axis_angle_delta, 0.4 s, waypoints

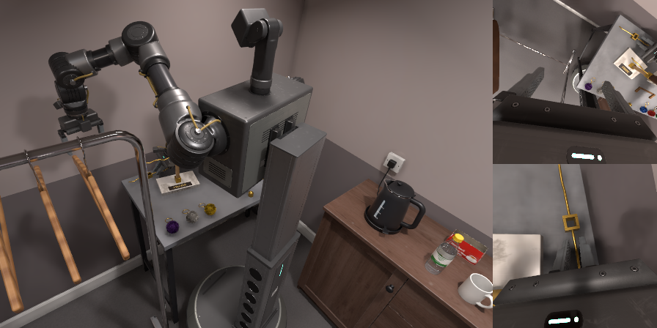R 651 -16 23, 33 45 -83, 94 -21 26, 18. L 536 337 411, 0 0 -100, 0 -100 0, 110. Base. Camera -407 685 1038, 45 -66 -60, -77 -63 10

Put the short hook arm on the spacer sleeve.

right position: 0.1 0.0 -0.1; rotation: -0.93 0.19 -0.32 0.5
left position: 0.0 0.0 0.0
base: 0.0 0.0 0.0
